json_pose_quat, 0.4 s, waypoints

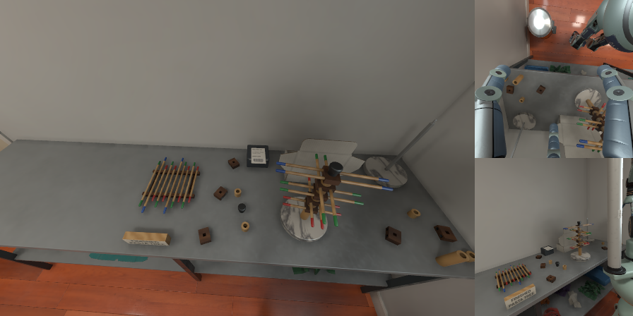R 319 -245 402, 0 0 -100, 0 100 0, 142, tips 0 -82 147, 71 41 147, -71 41 147. Base. Head 28 48. Camera 38 246 770, 60 31 -74, 47 -88 0
{"arm": {"position": [0.319, -0.245, 0.402], "rotation": [0.001, 0.000, -1.000, 0.000], "gripper": 0.142, "thumb": [0.000, -0.082, 0.147], "index": [0.071, 0.041, 0.147], "middle": [-0.071, 0.041, 0.147]}, "base": [0.000, 0.000, 0.000], "head": [0.485, 0.831]}

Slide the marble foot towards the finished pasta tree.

{"arm": {"position": [0.319, -0.245, 0.403], "rotation": [0.001, 0.000, -1.000, -0.001]}, "base": [0.078, -0.002, 0.236]}
